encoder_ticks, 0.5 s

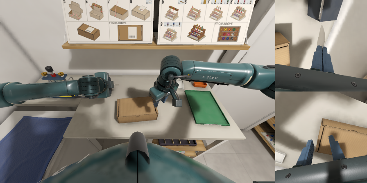R joints 85 36 -89 116 -102 89 49, 411 -104 155, 13 -1 -99, -51 86 -8, 36. L joints 78 48 -93 121 -152 70 -2, 524 149 167, 76 -7 -65, 65 7 75, 0. Torso joints 451. Base. Head 0 46. Camera 110 0 540, 70 0 -72, 0 -100 0
3016,2457,1032,3368,885,3060,2606,36,2933,2593,989,3429,315,2846,2031,0,451,0,0,2048,2048,2570

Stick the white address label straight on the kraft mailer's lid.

2997,2397,1052,3137,934,3061,2657,36,2894,2362,952,3462,193,3070,2167,0,452,0,0,2048,2046,2570
